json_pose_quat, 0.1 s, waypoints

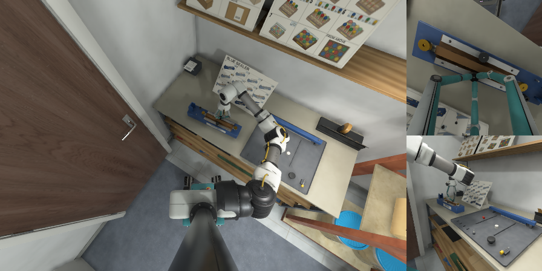R 582 -149 86, 3 2 -100, 58 82 3, 13, tips 0 -12 197, 12 5 198, -11 8 198. Base. Camera 44 -9 1104, 36 -1 -93, -3 -100 0
{"arm": {"position": [0.582, -0.149, 0.086], "rotation": [0.011, 0.304, 0.953, 0.013], "gripper": 0.013, "thumb": [0.000, -0.012, 0.197], "index": [0.012, 0.005, 0.198], "middle": [-0.011, 0.008, 0.198]}, "base": [0.000, 0.000, 0.000]}

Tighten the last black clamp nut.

{"arm": {"position": [0.581, -0.150, 0.083], "rotation": [0.010, 0.300, 0.954, 0.013], "gripper": 0.034, "thumb": [0.000, -0.023, 0.200], "index": [0.020, 0.011, 0.200], "middle": [-0.020, 0.011, 0.200]}}
